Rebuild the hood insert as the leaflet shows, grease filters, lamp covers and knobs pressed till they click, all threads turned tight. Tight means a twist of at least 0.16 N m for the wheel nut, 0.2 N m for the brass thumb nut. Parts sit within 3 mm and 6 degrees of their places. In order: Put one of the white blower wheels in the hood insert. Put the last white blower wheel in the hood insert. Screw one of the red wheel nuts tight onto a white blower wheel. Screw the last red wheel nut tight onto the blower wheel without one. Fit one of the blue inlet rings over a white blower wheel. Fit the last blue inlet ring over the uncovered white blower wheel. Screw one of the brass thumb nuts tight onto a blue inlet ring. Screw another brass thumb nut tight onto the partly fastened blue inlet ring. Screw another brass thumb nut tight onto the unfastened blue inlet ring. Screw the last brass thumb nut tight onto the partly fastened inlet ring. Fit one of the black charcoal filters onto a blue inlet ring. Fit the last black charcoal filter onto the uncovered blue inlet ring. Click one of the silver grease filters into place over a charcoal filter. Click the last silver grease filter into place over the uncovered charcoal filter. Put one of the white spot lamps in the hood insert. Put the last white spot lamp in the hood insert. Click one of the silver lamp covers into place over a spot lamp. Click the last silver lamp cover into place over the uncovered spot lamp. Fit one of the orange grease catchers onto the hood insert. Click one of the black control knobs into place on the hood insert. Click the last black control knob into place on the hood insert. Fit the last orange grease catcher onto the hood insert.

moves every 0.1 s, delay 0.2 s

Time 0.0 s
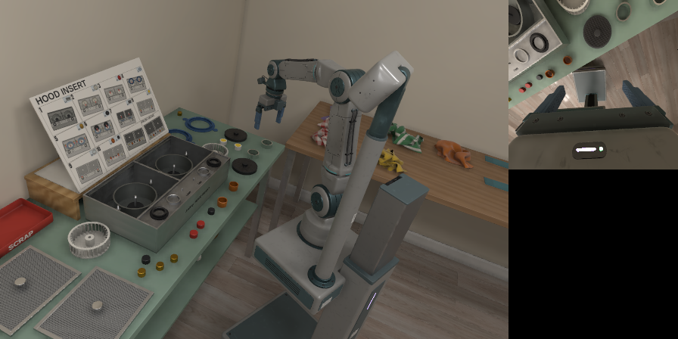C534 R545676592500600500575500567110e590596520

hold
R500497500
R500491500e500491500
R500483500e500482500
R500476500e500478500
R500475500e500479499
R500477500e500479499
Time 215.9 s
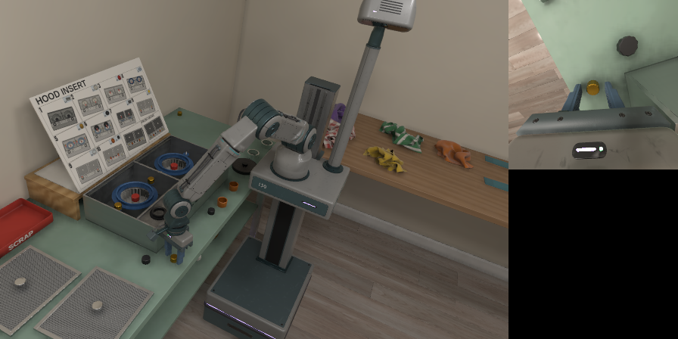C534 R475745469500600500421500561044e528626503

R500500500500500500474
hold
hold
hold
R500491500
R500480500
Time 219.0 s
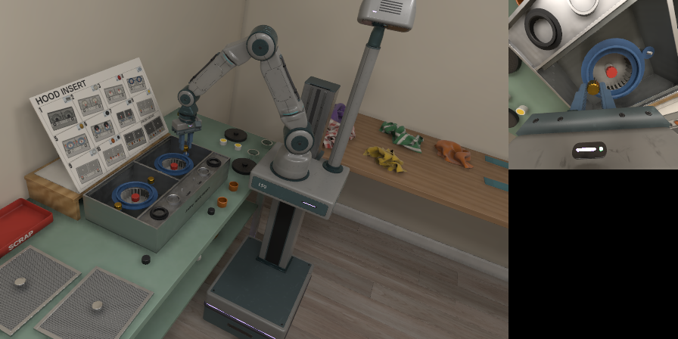C534 R465714595500600500425500434024e522592579

R499515507
R500509501
R500503500500500500500
hold
hold
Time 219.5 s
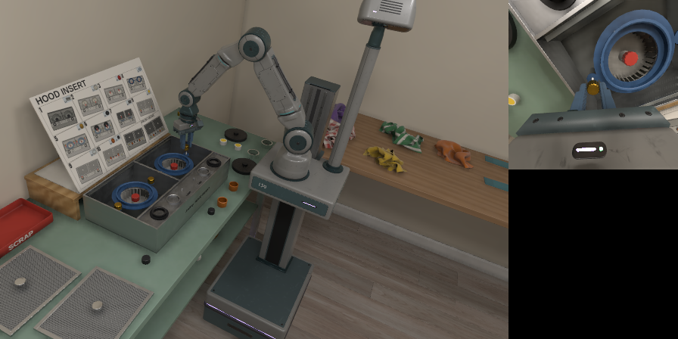C534 R464721602500600500428500430024e518595582

R501500499
R503501498
R503502498
R502503499
R501504500
R500505501
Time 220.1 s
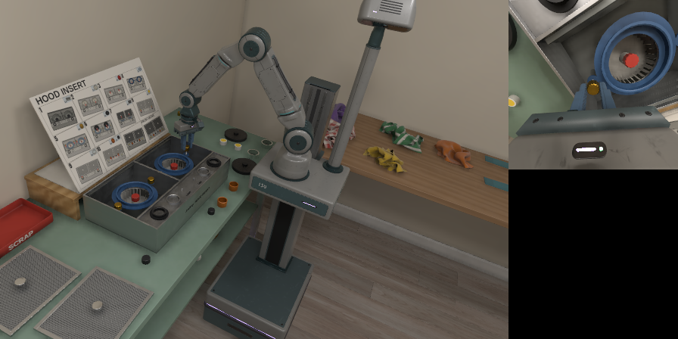C534 R465722601500600500428500430024e518595582

R500505500
R500505500
R500505500
R500505500
R500505500
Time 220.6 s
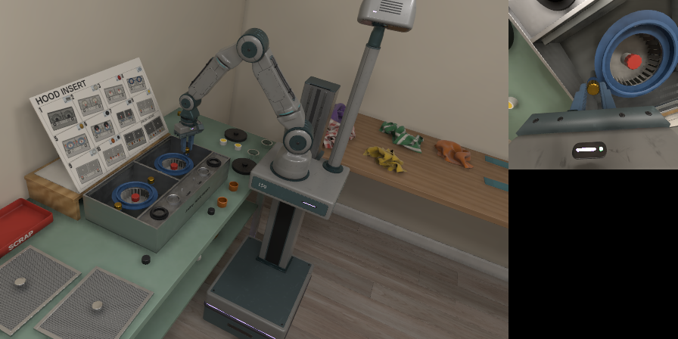C534 R465724601500600500428500430024e517596582

R500505500
R500504500
hold
R500500500
hold
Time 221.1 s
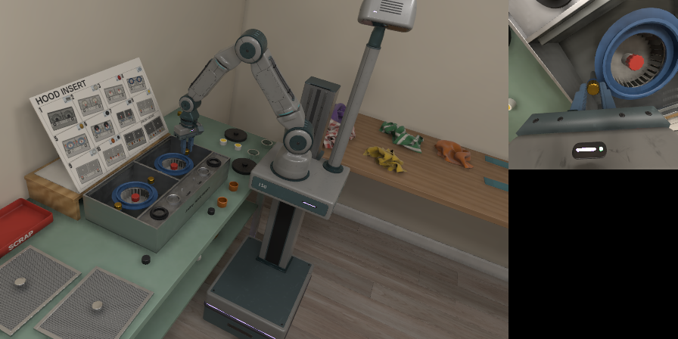C534 R465726601500600500428500430024e515597583

hold
hold
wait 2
R500500500499523500500
R500500500499546500500
R500500500500555499500
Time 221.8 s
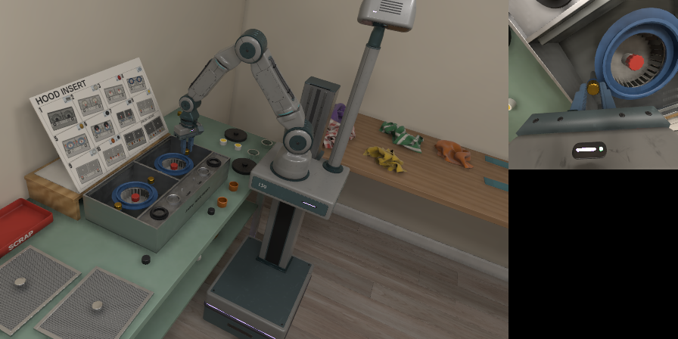C534 R465726601500600500420500440024e515597582

R500500500500555499500
R500500500500555500500
R500500500500555499500e493505478
R500500500500555499500
R500501500500555499500
